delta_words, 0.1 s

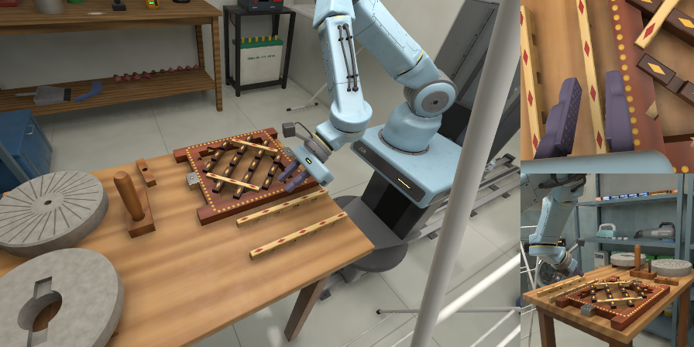R 80 411 425, -67 66 -33, -44 0 90, 23. Base. Camera 492, 4 68 73, 100 -6 0

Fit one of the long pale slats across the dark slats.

R right 4 down 17 near 9 B500500500
